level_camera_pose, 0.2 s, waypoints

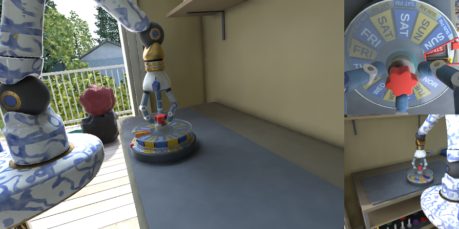R -58 194 631, -1 100 0, -89 -1 45, 49, tips 0 -33 147, 28 16 146, -27 16 146. Base. Camera 318, -3 29 96, 100 10 0
R486549408499600500411499545049t500500500i500500500m500500500 B500500500

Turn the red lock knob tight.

R486548408499600500405499530048t500502500i499500500m501500500 B500499500
